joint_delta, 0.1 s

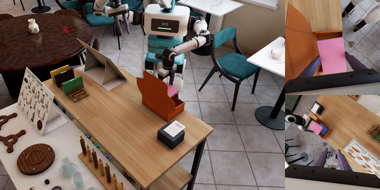R joints 123 51 -78 90 121 -108 55, 423 -227 1244, 12 30 -95, -4 -95 -31, 40. L joints 98 10 -100 54 103 -88 -80, 582 78 957, -3 -2 -100, -84 54 1, 102. Torso joints 363. Base. Camera 1836 178 1943, -75 -15 -64, -20 98 1

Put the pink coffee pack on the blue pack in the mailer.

R500500500501500500500500 L469481494474470528459486 B500500500
